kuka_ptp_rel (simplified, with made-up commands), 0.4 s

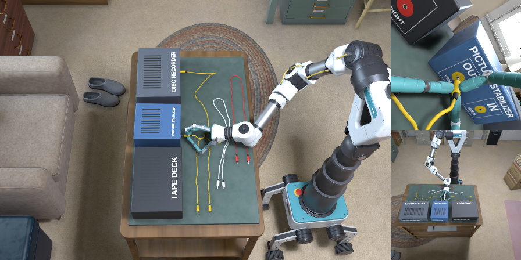R joints 20 29 -57 85 -44 -56 156, 692 -203 45, 92 -22 -33, -4 -88 48, 8, tips 0 -10 166, 10 5 166, -8 4 166. Torso joints 435. Base. Camera 778 775 1785, -7 -50 -86, -99 11 2

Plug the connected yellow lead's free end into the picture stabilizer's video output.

PTP_REL {A1 0.46, A2 -0.27, A3 0.13, A4 -0.70, A5 0.20, A6 0.44, A7 -0.09}
GRIP(0.0)
